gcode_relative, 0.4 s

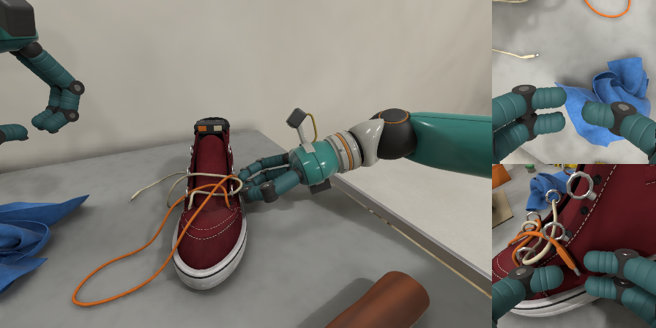R 465 -65 857, 11 93 -35, 93 -22 -28, 16, tips 0 -17 129, 12 16 130, -12 16 131. L 479 172 962, 7 -1 -100, -81 59 -6, 12, tips 0 15 129, 12 -14 130, -12 -14 131. Base. Head -12 30. Camera 197 -19 1060, 85 -18 -50, -21 -98 0

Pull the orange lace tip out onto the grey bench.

T1 G91 G1 X-0.5 Y-0.1 Z0.4 A0.0 B0.0 C0.0 S6.0
T1 M100 (thumb) 0.0 4.9 -0.9
T1 M100 (index) 0.0 -4.7 0.3
T1 M100 (middle) 0.0 -3.7 0.8
